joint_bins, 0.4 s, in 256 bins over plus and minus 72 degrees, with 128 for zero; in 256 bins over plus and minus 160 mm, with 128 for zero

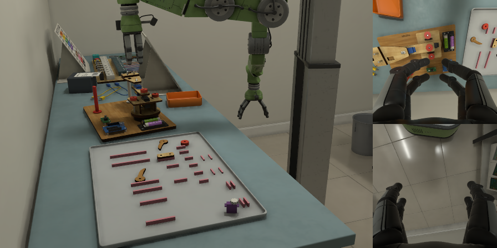R joints 92 1 -10 70 160 72 60, 71 -458 598, 0 0 -100, 99 13 0, 126, tips 18 -74 147, 18 74 147, -18 74 147, -18 -74 147. L joints 4 3 83 26 116 150 41, 549 237 1055, -2 3 -100, -30 95 4, 22, tips 18 20 146, 18 -18 145, -18 -19 145, -18 18 145. Torso joints 782. Base. Camera 270 1523 1314, 8 -93 -36, -100 -7 -3

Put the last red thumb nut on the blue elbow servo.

128 129 127 126 129 126 129 255 128 128 128 128 128 128 128 128 128 128 128 128 145 119 126 140 125 128 163 63 128 133 129 128 120 130 128 121 130 128 135 130 131 128 128 128
